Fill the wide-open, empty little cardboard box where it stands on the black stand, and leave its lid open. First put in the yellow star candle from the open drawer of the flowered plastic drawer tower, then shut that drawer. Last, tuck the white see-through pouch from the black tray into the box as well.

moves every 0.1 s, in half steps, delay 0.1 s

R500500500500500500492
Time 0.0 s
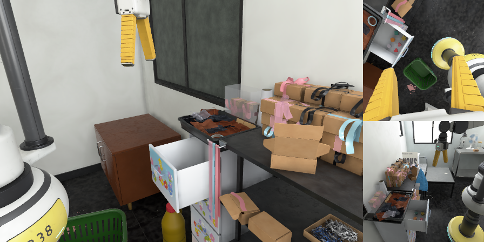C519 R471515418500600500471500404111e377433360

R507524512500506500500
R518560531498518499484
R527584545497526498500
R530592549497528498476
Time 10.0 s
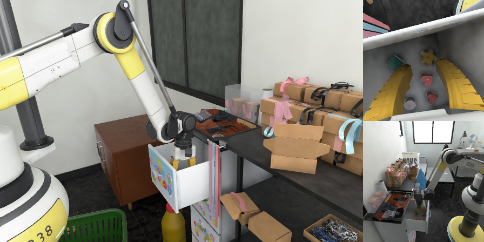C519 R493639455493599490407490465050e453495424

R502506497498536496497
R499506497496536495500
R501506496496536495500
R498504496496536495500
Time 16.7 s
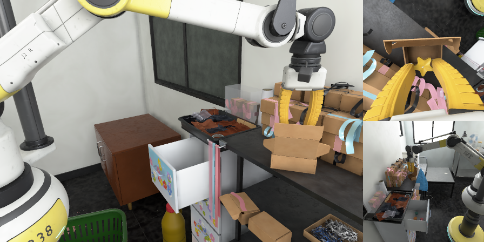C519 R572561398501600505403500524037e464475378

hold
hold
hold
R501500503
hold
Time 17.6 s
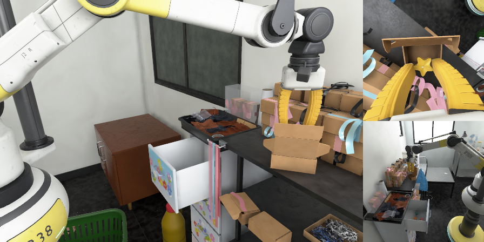C519 R572562398501600505403500524037e464475378

R502574504492512502500
R501568503493510503500
R499554502
R499542502
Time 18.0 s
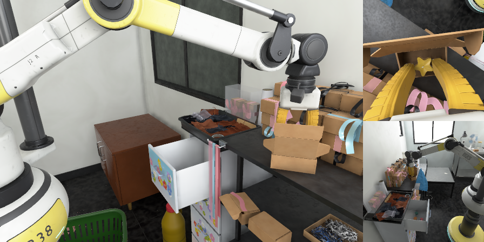C519 R572576399500600500405500532037e467481380

R500534500
R500530500500500500510
R500520500
hold
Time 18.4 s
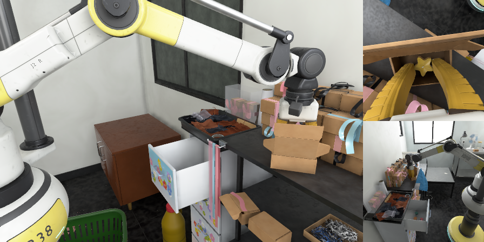C519 R572583399499600500405499532037e469485380

hold
hold
hold
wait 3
R500462500
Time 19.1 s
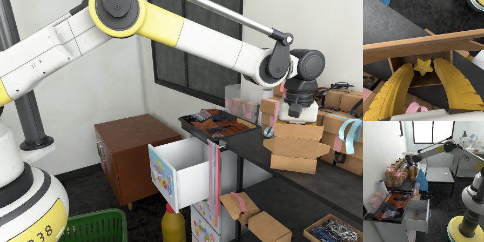C519 R572584399499600500405499532045e469485380

R500424500
R493400503
R486402507500498500500
R460426516500484500500
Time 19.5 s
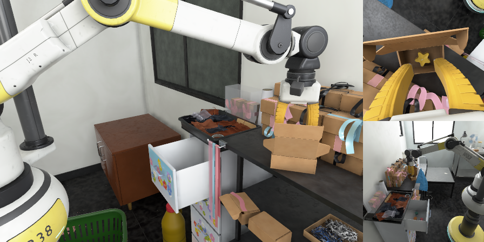C519 R571566399499600500405499532045e465477380

R433458527501470498500
R416480535501462498500
R409488538500460500500
R409496538499460502500
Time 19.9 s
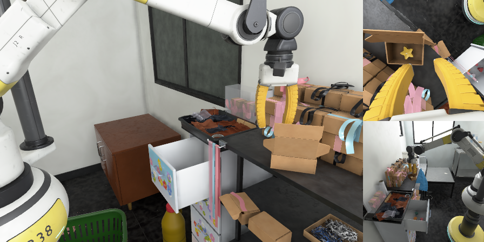C519 R555559406501600501400501508045e453462382

R411504539499460502494
R410512541499460502500
R412518542501460503489
R412524542501460503500
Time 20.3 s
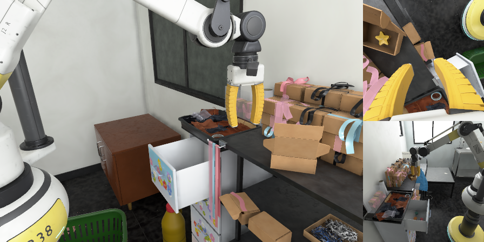C519 R537561415501600500402501479040e442453384

R414530541501460503491
R414534541499460502500
R414534541499460502494
R414534541501460503500
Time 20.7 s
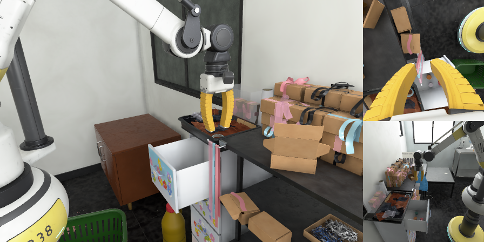C519 R519568424501600500412501452026e435448387

R416534542501460503494
R415534544501460503500
R416534542501460503495
R415532539501460503500
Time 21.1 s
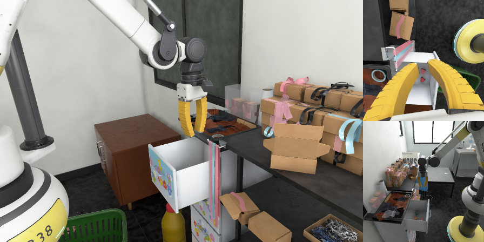C519 R502575433501600500430501429017e429447391

R417532541501460503494
R414534541499460502500
R414534541499460502496
R413534543501460503500
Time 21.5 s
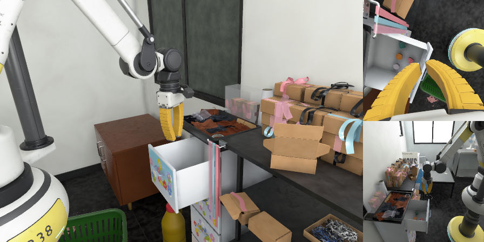C519 R485582442501600499453500412007e425446396

R416534542501462503493
R423538540502462501500
R429542534502462501500
R445550528501472503500
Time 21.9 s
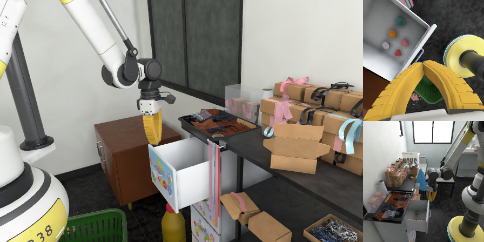C519 R468590450501600500479500402000e423448404

R462558520501484503500
R479566513
R489568505
R497568501499500502500
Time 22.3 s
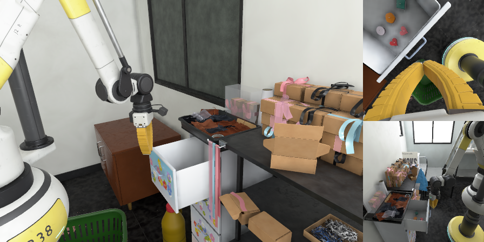C519 R463603453501600500486500401000e428457413

R500564500
R500542500
hold
hold
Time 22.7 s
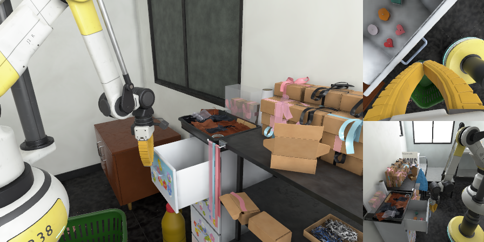C519 R463612453500600500486500401000e432463418

hold
hold
hold
R501500498
hold
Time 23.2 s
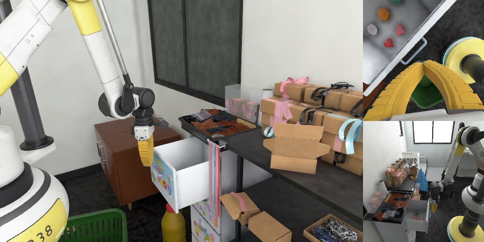C519 R463612453500600500486500401000e432463418

hold
hold
R521500512501498498500
R544500525502494497500
R563502533504486491500
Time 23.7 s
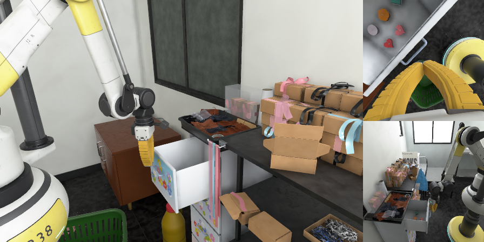C519 R465612454501600500487500401000e434464418

R569504537507476483500
R572506539510472478500
R571506541510470475500
R568504539507470476500
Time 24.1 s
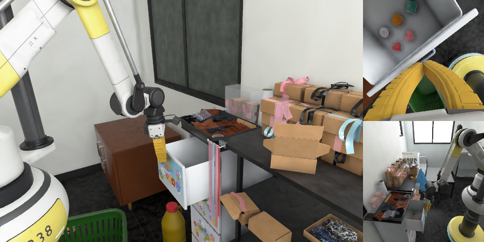C519 R480613462512599506504506400000e436467419

R565502536505470475500
R563502535506472473500
R561502534506472473500
R566502538503472473500
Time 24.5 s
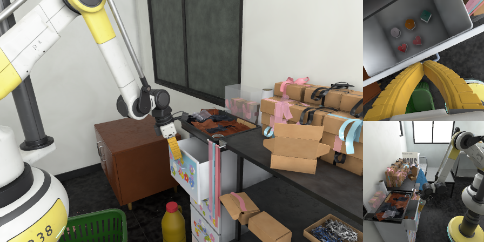C519 R493613469527595514526507404000e439471421

R572502539502474472500
R565502536500480478500
R552502530500486486500
R540502522501492491500
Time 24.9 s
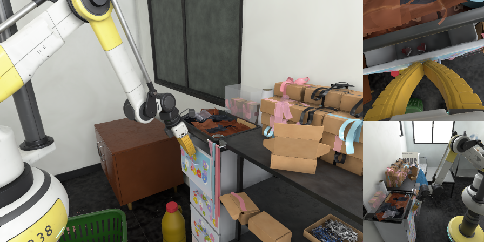C519 R507614476539590520543501410000e442476422

R532500517502496494500
R519500511501498496500
hold
hold
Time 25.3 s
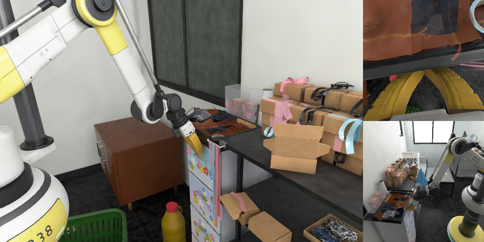C519 R513614479541588521546500411000e443478422

hold
hold
hold
hold
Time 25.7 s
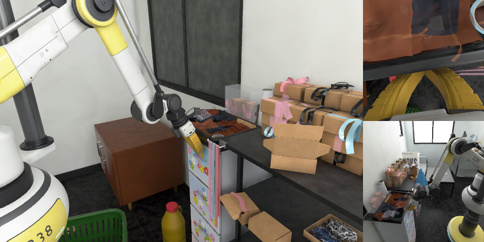C519 R513614479542588522546500411000e443478422

hold
hold
hold
hold
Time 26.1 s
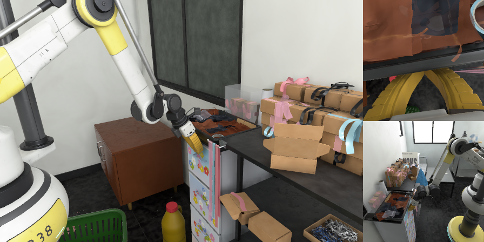C519 R513614479542588522546500411000e443478423

hold
hold
hold
hold
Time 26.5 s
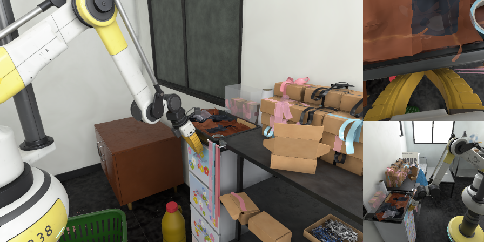C519 R513614479542588522546500411000e443478423

hold
hold
hold
hold
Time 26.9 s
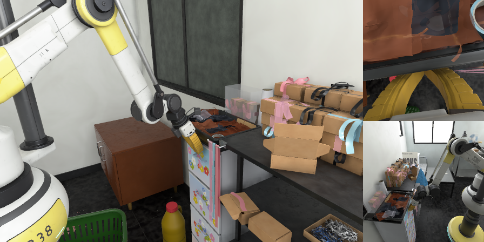C519 R513614479542588522546500411000e443478423

hold
hold
hold
hold
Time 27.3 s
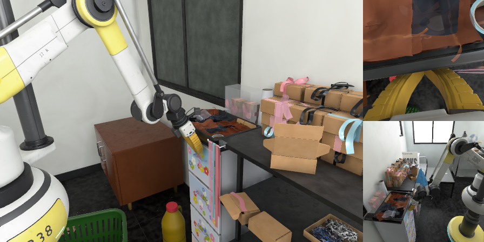C519 R513614479542588522546500411000e443478423

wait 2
R490498493
R479498488
R471496485
R471496485
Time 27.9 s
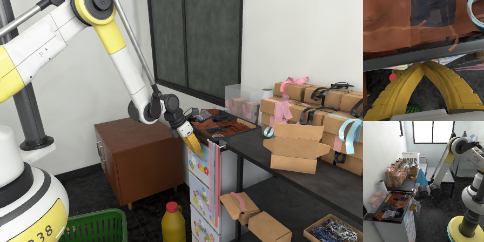C519 R510614477542588522546500411000e443477422

R467486485
R460472488
R457450503498506506500
R459430518499512512500
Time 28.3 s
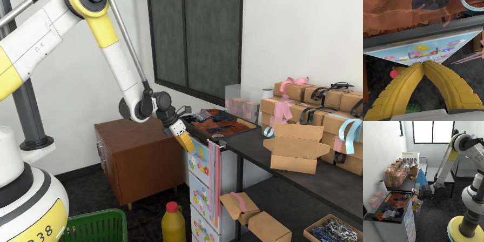C519 R502608475541589521545500411000e437469421

R466416533500520517500
R473408544501526520500
R479408553502528523500
R484410559502528523510
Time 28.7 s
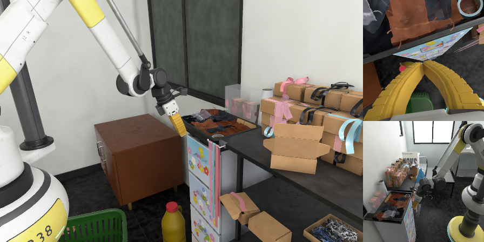C519 R496590484532594515529506404000e428458416

R494418566502530523506
R507428575500532522509
R521444587498532521500
R533454594498532521513
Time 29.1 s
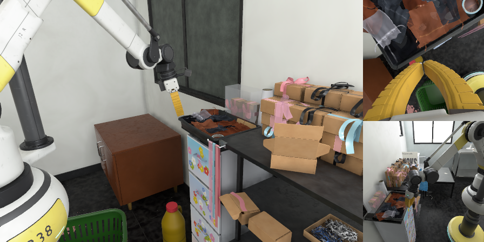C519 R497574499519598509506508400011e427460418

R541464597499530519500
R544466600498530518514
R541470593498528518500
R538474583499526516500
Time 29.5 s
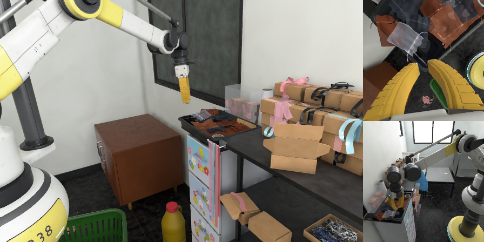C519 R505567518506600503484504401020e435479430

R527482560500520510500
R513494531
R503500509
hold
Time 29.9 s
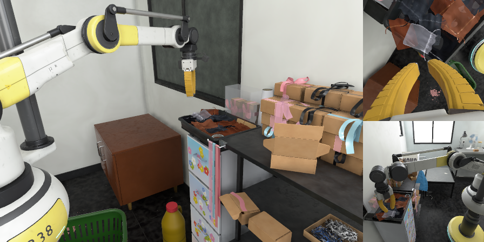C519 R509564526502600502475502403020e440495436

hold
R491540499499502502500
R482574498497502505500
R483582500
